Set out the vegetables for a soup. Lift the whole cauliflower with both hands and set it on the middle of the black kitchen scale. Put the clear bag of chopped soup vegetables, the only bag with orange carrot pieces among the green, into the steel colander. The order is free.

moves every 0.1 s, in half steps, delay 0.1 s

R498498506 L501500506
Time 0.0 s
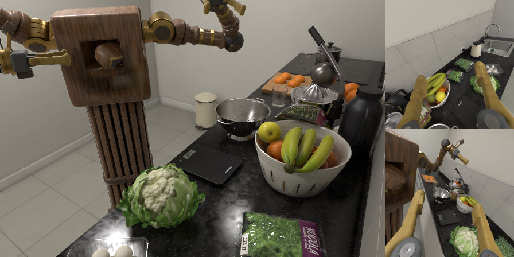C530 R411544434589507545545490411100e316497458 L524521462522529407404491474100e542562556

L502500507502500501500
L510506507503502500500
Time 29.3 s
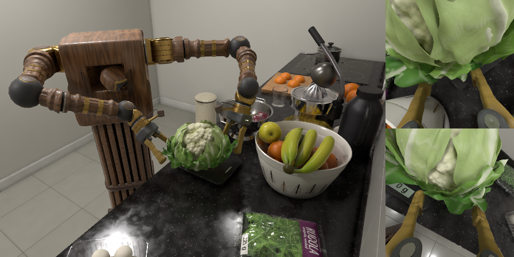C530 R479633438569562464469480407100e375571441 L530632445469590469455515588080e547565542

R550526553 L529532542
R540526540498496499500 L518532529
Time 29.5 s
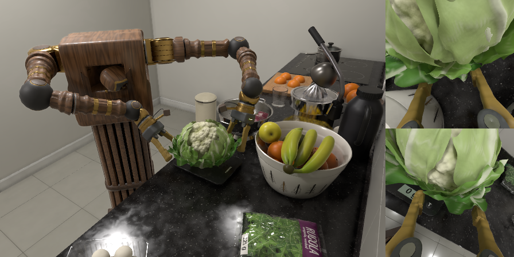C530 R483636443569562463469480407100e380574443 L534635449469590469455515588080e546566545

R527522528 L504528518
R518516519 L497520510
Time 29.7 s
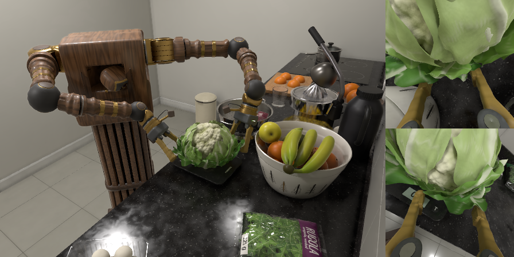C530 R486639445569562463469480407100e382576445 L537639452469590469455515588080e546567546

R514508515 L491514506
R510502513 L488506503
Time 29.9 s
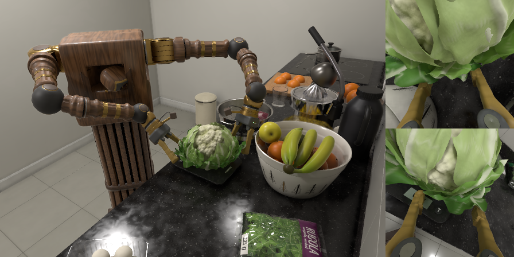C530 R486641446569562463469480407100e383577445 L537640452469590469455515588080e546567546

hold
L486496502498504499500
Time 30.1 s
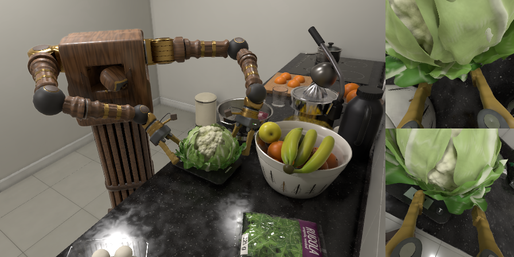C530 R487642446569562463469480407100e383578445 L538641452469590469455515588080e546567545

hold
hold
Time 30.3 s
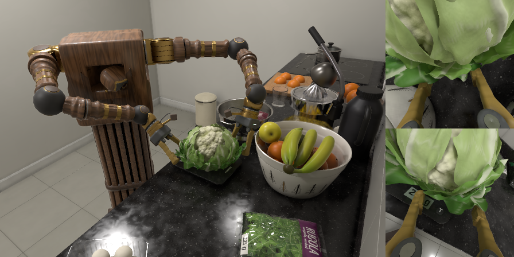C530 R486642446569562463468480407100e383578445 L537641452469590469455515588080e546567545

R508492509
hold
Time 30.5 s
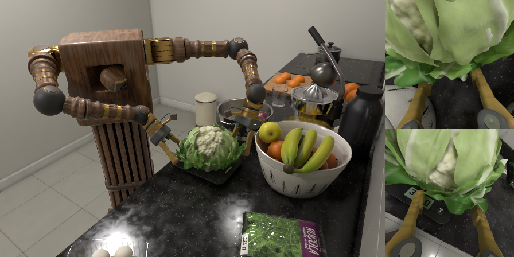C530 R487642446569562463468480407100e383578445 L538641452469590469455515588080e546567545

R506492509 L489494502501502496500
R501492508 L492494504502502494500
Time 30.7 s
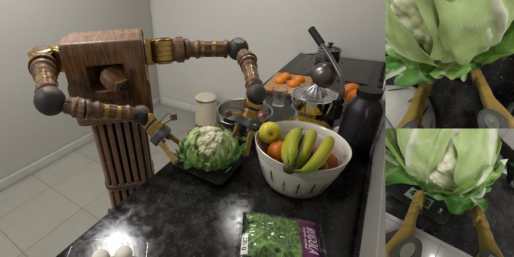C530 R487642446569562463468480407100e383578445 L538641452469590469455515588080e546567545

R493492510 L501492506502502487500
R483492510 L510488510504504478500
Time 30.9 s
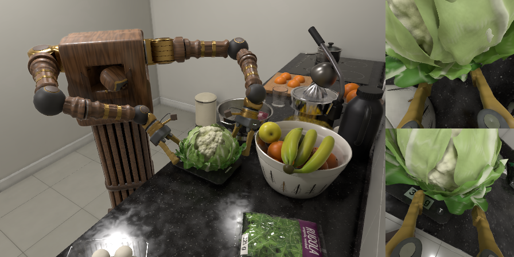C530 R486642446569562463469480407100e383578445 L538641453470590469455515588080e546567545

R468490509 L521478516506502472493
R458484506 L528466523508502466500
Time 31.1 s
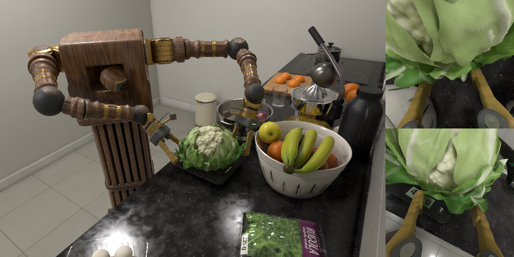C530 R485641447570562464469480407100e381578444 L538641453475592471457517589079e546567546

R454476505 L531448526507500468490
R459458504 L527428528505500474500
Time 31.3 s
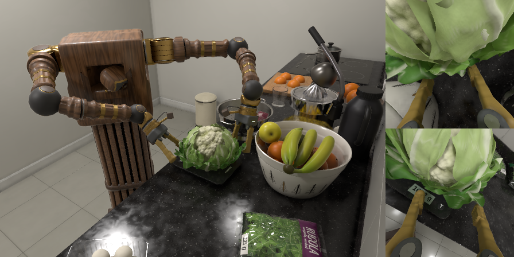C530 R482640447570562464470480407100e378577443 L541638455484595473459519589070e546567548

R466436505 L518406529504500481492
R474416505 L509390532
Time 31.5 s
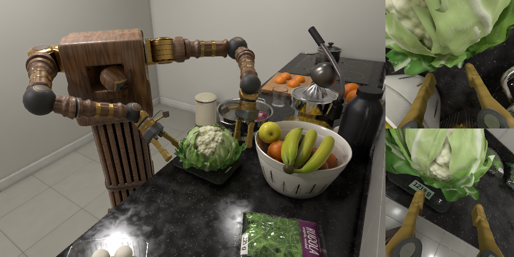C530 R479637447570561464470480407100e375573442 L543632456491596474461520590061e546568551

R480398503 L503380530
R484386501 L501374528
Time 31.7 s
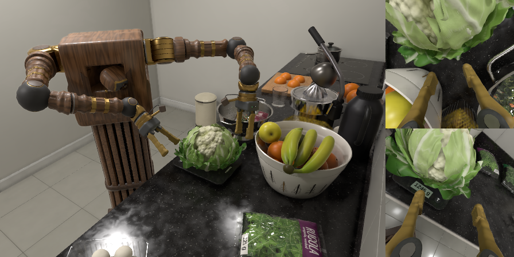C530 R476630447570561464470480407100e373567440 L544623459494597475461521590056e545568553

R480382493 L502368527502500501526
R470386483 L505366526
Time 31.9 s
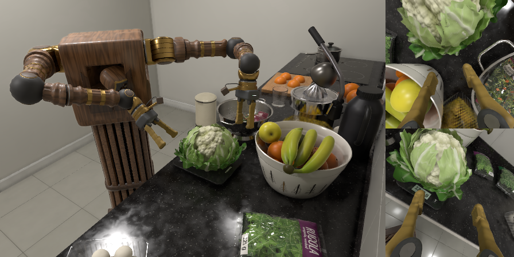C530 R475618447570562464470480407100e371560440 L544610461494597475461521590057e545568554

R458398469 L505372524502500501540
R449414462 L504386518500500500531
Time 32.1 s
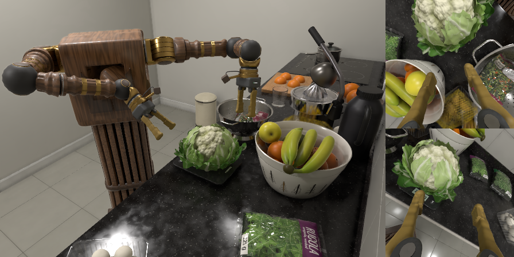C530 R473611445570562464470480407100e367552440 L545602462494597475461521590079e545567554

R450434463 L502412514
R460454470 L502440511
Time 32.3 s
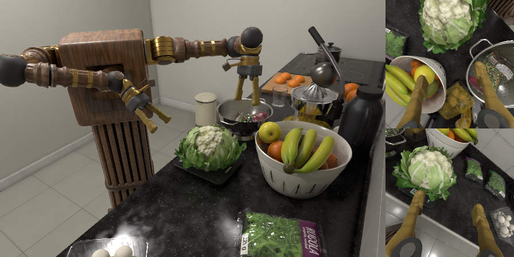C530 R469604441570562464470480407100e361547440 L545593464494597475461521590100e546566552

R473472482 L501464508
hold
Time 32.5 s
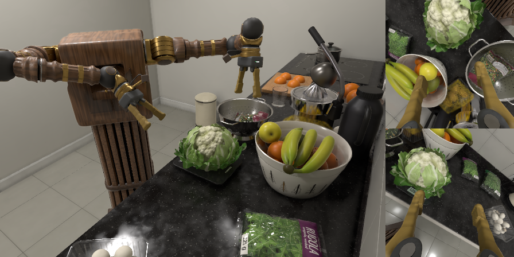C530 R465601439570562464470480407100e357545440 L546589464495597475461521590100e546565552

hold
hold
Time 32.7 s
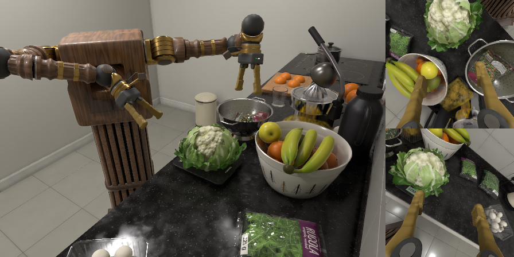C530 R464600438570561464470480407100e356544440 L546587464494597475461521590100e546565551

hold
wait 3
R499502504
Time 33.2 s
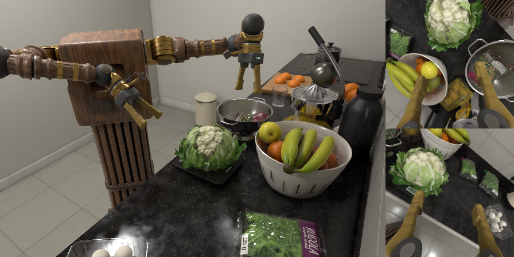C530 R464600438570561464470480407100e356544440 L546587464494597475461521590100e546565551

hold
hold
hold
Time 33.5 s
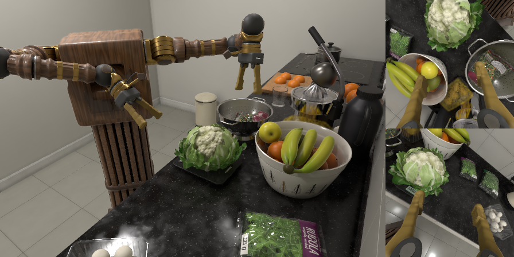C530 R464600438570562464470480407100e356544440 L546587464494597475461521590100e546565551

hold
hold
